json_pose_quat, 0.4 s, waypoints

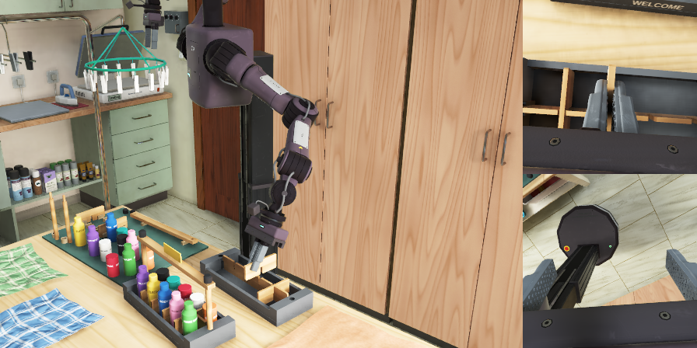R 222 -282 566, 12 6 -99, 2 -100 -6, 110. L 185 727 104, 47 16 -87, 32 -95 0, 5. Base. Camera 636 1920 827, -35 -87 -34, -93 37 0
{"right": {"position": [0.222, -0.282, 0.566], "rotation": [0.029, -0.998, -0.006, -0.061], "gripper": 0.110}, "left": {"position": [0.185, 0.727, 0.104], "rotation": [0.042, -0.953, -0.159, -0.254], "gripper": 0.005}, "base": [0.000, 0.000, 0.000]}

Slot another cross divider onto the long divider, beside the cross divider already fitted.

{"right": {"rotation": [0.030, -0.998, -0.006, -0.060]}, "left": {"position": [0.186, 0.726, 0.086], "gripper": 0.000}}
